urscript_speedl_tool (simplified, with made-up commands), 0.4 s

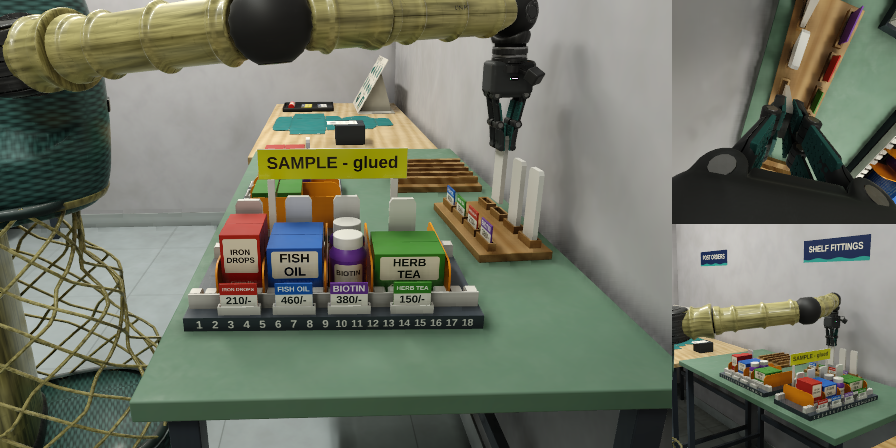R 321 210 1078, 1 100 0, -99 1 -11, 8. Base. Camera 384, 0 33 94, 100 1 0

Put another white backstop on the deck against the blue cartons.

speedl(in_tool([-0.102, 0.197, -0.098, 0.00, 0.00, 0.04]), a=5)
rq_move(255)
set_base([0.000, 0.000, 0.000])
